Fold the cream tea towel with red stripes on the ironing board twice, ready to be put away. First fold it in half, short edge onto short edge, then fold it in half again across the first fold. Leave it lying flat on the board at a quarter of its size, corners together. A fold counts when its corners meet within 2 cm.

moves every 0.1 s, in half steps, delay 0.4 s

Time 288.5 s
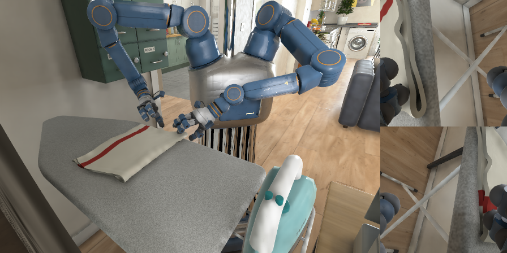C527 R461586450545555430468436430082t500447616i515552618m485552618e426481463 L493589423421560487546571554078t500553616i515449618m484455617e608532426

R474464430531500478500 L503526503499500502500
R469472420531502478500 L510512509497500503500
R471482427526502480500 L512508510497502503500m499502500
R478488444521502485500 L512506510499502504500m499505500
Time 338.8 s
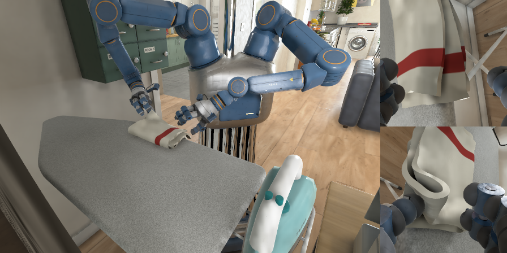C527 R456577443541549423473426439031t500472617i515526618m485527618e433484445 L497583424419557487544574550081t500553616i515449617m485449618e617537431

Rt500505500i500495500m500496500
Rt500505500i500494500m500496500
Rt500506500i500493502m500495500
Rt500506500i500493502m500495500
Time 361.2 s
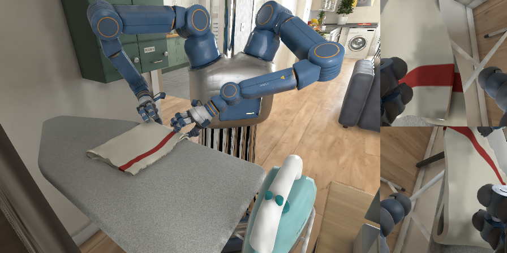C527 R461587443541549423473426439060t500458616i515540618m485541618e431495446 L491589422419557487544574550070t500548616i515454618m485454618e608532426

R489494487 L485492481e482484491
L491494489e489490495
R498498499 Le496496499
hold
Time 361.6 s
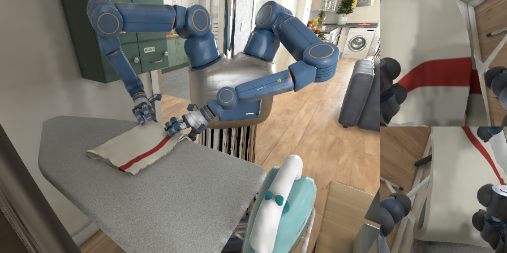C527 R458587439541549423473426439060t500458616i515540618m485541618e433492444 L487590416419557487544574550077t500551616i515451618m485451617e603530424

hold
hold
hold
R501496502t500505500i500495500m500495500 L501494502t500495500i500504500m500505500
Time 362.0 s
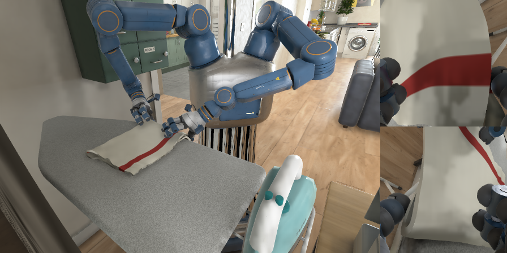C527 R457586438541549423473426439060t500458616i515540618m485541618e433491444 L486590415419557487544574550078t500551616i515451618m485450617e601529423

R503494505 L503488503
R503494505t500505500i500495500m500495500 L505488504t500495500i500504500m500505500
R501494504t500506500i500494500m500495500 L503488503t500495500i500505500m500505500
R501494504t500506500i500494500m500494500 L503488505t500495500i500505500m500505500
R503494505t500506500i500494500m500494500 L503488505t500495500i500505500m500505500
R503494505t500506500i500494500m500494500 L503490503t500495500i500505500m500505500
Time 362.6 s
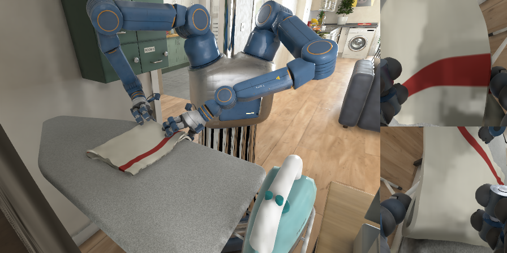C527 R457586438541549423473426439053t500461616i515537618m485537618e433491444 L486588415419557487544574550071t500547616i515453618m485454617e602528423

R501494504t500506500i500494500m500494500 L503488503t500495500i500505500m500505500
R501496502t500506500i500494500m500494500 L503488503t500495500i500505500m500505500
R501498502t500506500i500494500m500494500 L501490502t500495500i500505500m500505500
R501500504t500506500i500494500m500494500 L501492504t500495500i500506500m500505500
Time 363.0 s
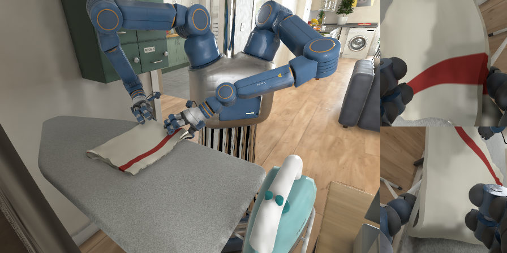C527 R458584439541549423473426439041t500467616i515531618m485532618e433490444 L487586416419557487544574550061t500542616i515458618m485459617e603527423

R503500505t500506499i500494499m500494499 L503496505t500495500i500506500m500505500
Rt500506499i500493499m500494499 L503498505t500495500i500506500m500505500
R501500502t500506500i500494500m500494500 L503498503t500495500i500506500m500505500
R501500504t500505500i500495500m500495500 L503498503t500495500i500506500m500505500
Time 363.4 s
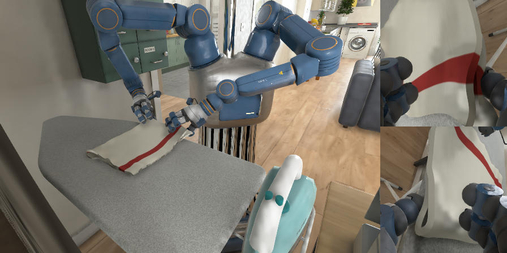C527 R458584440541549423473426439028t500474616i515525618m485525618e432490445 L488583417419557487544574550050t500537616i515463618m485464618e604526423

R501500504t500505500i500495500m500495500 L503500503t500495500i500506500m500505500
R501500504t500506500i500493502m500494500 Lt500495500i500506500m500505500
R501500502t500505500i500493503m500494502 L501498502t500495500i500506500m500506500
Rt500506499i500491500m500493502 L503498503t500495500i500506500m500506500
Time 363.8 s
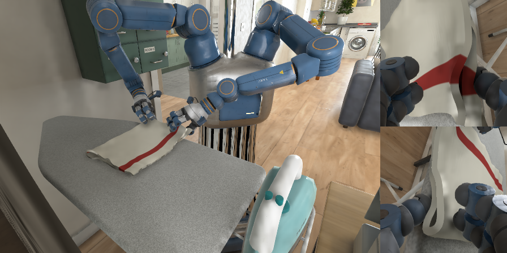C527 R458584440541549423473426439016t500481616i515518618m485519618e432490445 L488583417419557487544574550039t500531616i515470618m485469618e605526423

R502498501t500506499m500492500 L503500503t500495500i500506500m500506500
Rt500506500 L503502503t500495500i500507499m500506500
R500498500t500506500i500495498m500494498 L503502505t500495500i500507499m500506500
Rt500501499 Lt500495500i500506500m500506500
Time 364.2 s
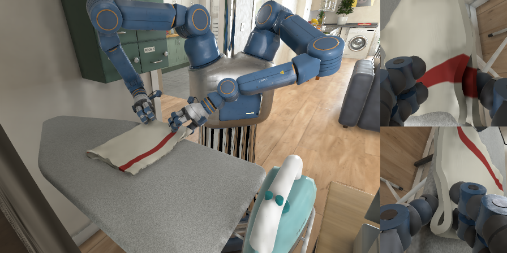C527 R458584441541549423473426439005t500486616i515513621m484514619e432490445 L489583418419557487544574550028t500526616i515476618m485475618e606526423

R499496502 L501500502t500495500i500506501m500506500
Rm500498499 Lt500495500i500507503m500507502
Ri500498499 L501498502t500494500i500508501m500508502
R500496500t500509496i500496498m500495498 L499494502t500494500i500508499m500509500
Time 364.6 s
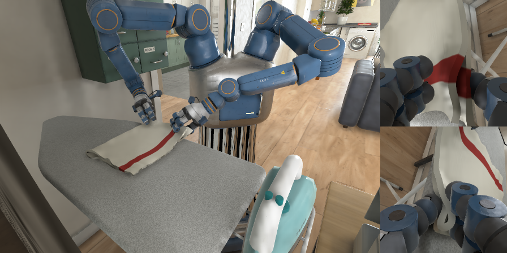C527 R459584441541549423473426439000t500490618i515511621m484512621e432490445 L489583419419557487544574550016t500520616i515483618m485481618e606527424

R500490500t500514492i500491495m501490495 L500488500t500494500i500508497m500508498
R499480498t500517489i500487493m501487493 L499480498t500494499m500507497
R495472495m500487492 L497472495t500496499
R494464492 L494462492t500499499i500501500e493464488
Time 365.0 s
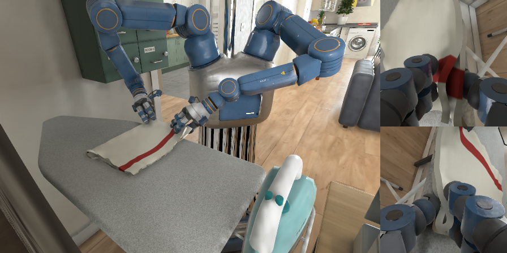C527 R458583441541549423473426439000t500487617i515509620m484510620e432489445 L490583419419557487544574550005t500515616i515488621m485486621e607527424

R492460491 L493460490e491460487
R496472493 L493472494e494474492
R499490498 Le497490497
Lt500494497i500503499m500502499
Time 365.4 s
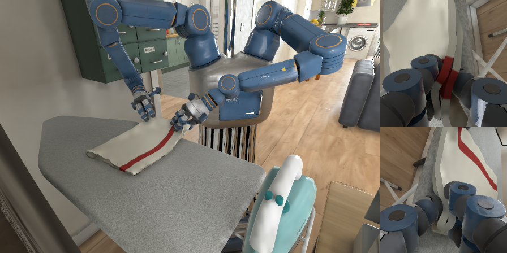C527 R458578440541549423473426439000t500490617i515509620m484510620e433483445 L489578418419557487544574550000t500512617i515490621m484490620e606522422

Lt500489494i500508497m500507497
Lt500485490i500512493m500512493
Lt500485490i500513493m500513493
L500500500t500485490
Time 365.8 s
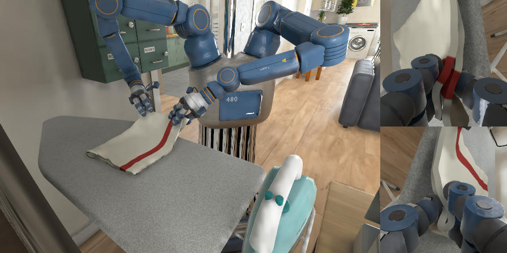C527 R457574439541549423473426439000t500490616i515509620m484510620e435479445 L488574417419557487544574550000t500513617i515490620m484491620e605518421

L501502498m501512493
hold
hold
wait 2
R493490490515500492500 L494492492507494496500
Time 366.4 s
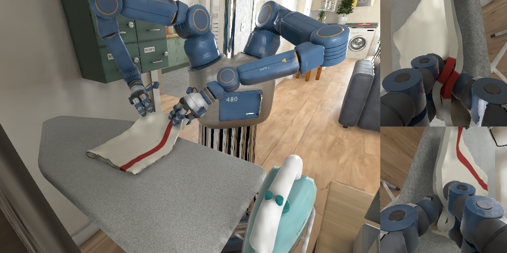C527 R457574439541549423473426439000t500490616i515509620m484510620e435479445 L488574417419557487544574550000t500511616i516491620m484491620e605518421

R483478479527500485500 L487486482513488491500
R471466463532500482500 L478476469515486490500
R464458450533500480500 L472466459517486490500
R460454445533500480500 L466462453519486491500
R456458442531502480500 L463464448519486491500
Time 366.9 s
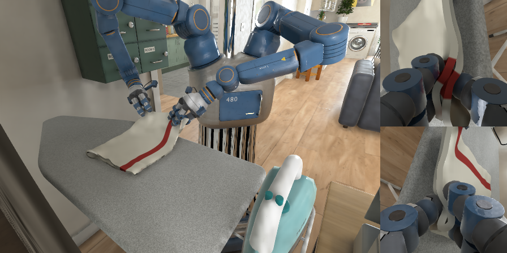C527 R455572437544554428469434432000t500490616i515508620m484510620e438473443 L487572415421560487544570556000t500511616i516491620m484491620e603515420

R453466437531502480500 L460468445517484492500
R451476432531502480500e526504468 L457476440517484492500
R451494432531502480500 L457492440519484493500
R452510434531502480500 L458506442520484495500
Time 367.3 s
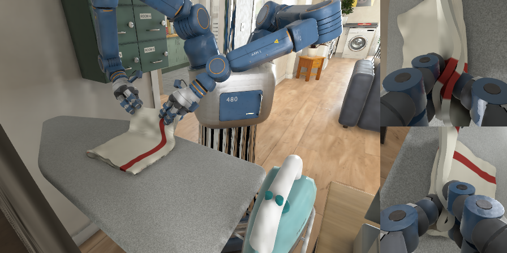C527 R447562425552563442461457418000t500490616i516508620m484509620e449459439 L480565404427567488542559569000t500511616i517492620m484491620e590497417

R453524437531504480500 L463524448522484496500
R456536442531504480500 L466532453520484497500
R462546450529504477500 L470540458520484497500
R468550458529504477500 L475544464520484497500
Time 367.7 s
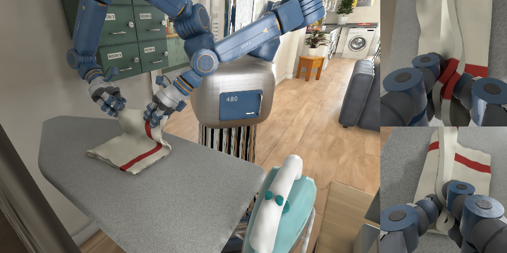C527 R436561410562566457456484412000t500490616i516507619m484509620e452465432 L471563391431572489535546581000t500511616i517492619m485491620e577496418

R476548468529506479500 L483544472519484499500
R483540479526506480500 L490538483517484499500
R491524489516504488500m500488493 L496522491511490499500
hold
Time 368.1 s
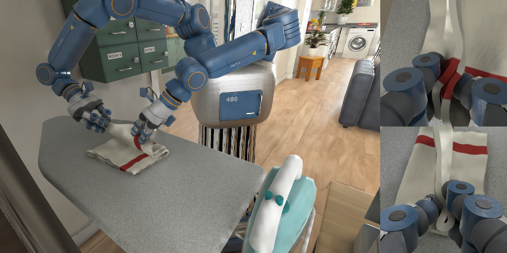C527 R428570398571564472454512412000t500490616i517507619m484509620e448486427 L464571382434575493526532591000t500511616i518493619m485491620e565510422

R500498500500500500500
hold
hold
hold
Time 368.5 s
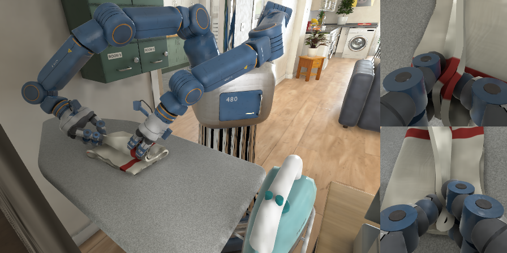C527 R426576395577560478454528416000t500490616i517507619m484509620e444499429 L462577379435576495519524595000t500511616i518493619m485491620e559515424

hold
R497504497 L500504500
R491510493 L498508499
R491512493 L496510499
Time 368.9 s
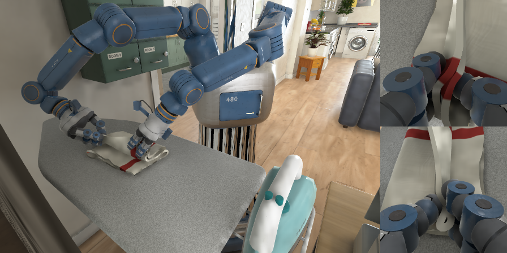C527 R426576395577560478454528415000t500490617i517507619m484509620e444499429 L462577379435576494519524595000t500511616i518493619m485491620e560515424

R493510496 L498510499
R496506499 L500506500
hold
hold
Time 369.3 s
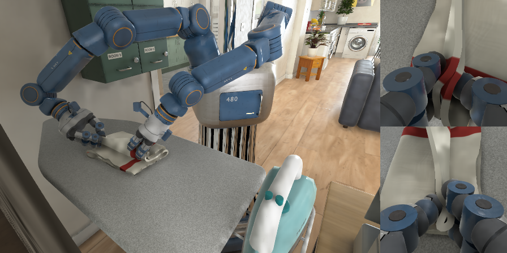C527 R425578394577560478454528415000t500490617i517507619m484509620e444502430 L462578379435576494519524595000t500511616i518493619m485491620e558516425

hold
R497500497
R494500492
R492502491
R493502494
